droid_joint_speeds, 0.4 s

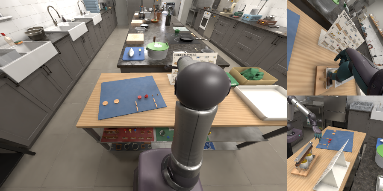R joints -17 19 -33 94 -12 34 13, 581 -136 1046, -8 -22 -97, 94 -35 1, 29, tips 15 16 125, 15 77 125, 6 43 74, -10 40 66, -21 39 60. Torso joints 626. Base. Head 0 48. Camera 21 153 1511, 67 0 -74, 0 -100 0

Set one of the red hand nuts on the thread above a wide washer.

[-0.70, 0.23, -0.21, 0.06, -0.33, 0.11, 0.71, 0.70, 0.000, 0.000, 0.000, 0.000, 0.000, 0.000, 0.000, 0.000, 0.000, 0.000, 0.000, 0.000, 0.000, 0.000, 0.000, 0.001, 0.000, 0.000, 0.000, 0.00, 0.00]
